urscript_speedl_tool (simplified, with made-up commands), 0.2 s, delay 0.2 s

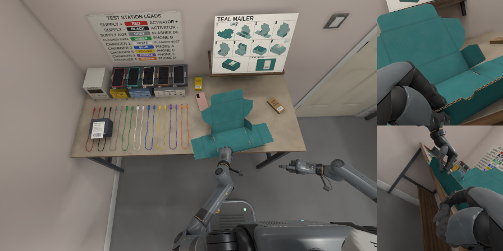R 565 1097 197, -34 93 15, -87 -37 33, 0, tips 35 78 95, 30 110 121, 6 40 64, -13 38 59. L 220 1067 290, 40 87 30, 8 29 -95, 0, tips 17 -37 123, 24 -50 125, 6 -50 124, -13 -48 120. Base. Camera 1940, -3 91 41, 100 3 0

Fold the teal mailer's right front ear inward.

right: speedl(in_tool([0.000, 0.000, 0.000, 0.00, 0.00, 0.00]), a=5)
right: rq_move(255)
right: set_thumb([0.000, 0.000, 0.000])
right: set_index([0.000, 0.000, 0.000])
right: set_middle([0.000, 0.000, 0.000])
right: set_ring([0.000, 0.000, 0.000])
left: speedl(in_tool([0.060, 0.074, 0.007, -0.26, 0.04, 0.01]), a=5)
left: rq_move(255)
left: set_thumb([0.000, 0.000, 0.000])
left: set_index([0.000, 0.000, 0.000])
left: set_middle([0.000, 0.000, 0.000])
left: set_ring([0.000, 0.000, 0.000])
set_base([0.000, 0.000, 0.00])
